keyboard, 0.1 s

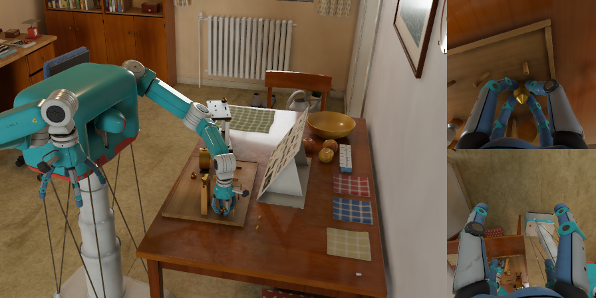R -361 639 959, -1 100 0, -45 -1 89, 126, tips 0 -73 123, 72 0 123, 0 72 123, -72 0 123. L 18 1073 1462, 0 100 0, 33 0 -94, 19, tips 0 17 122, 16 0 122, 0 -16 122, -16 0 122. Base. Camera 1847, 1 48 88, 100 -2 0

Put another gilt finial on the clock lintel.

L> r2 x15
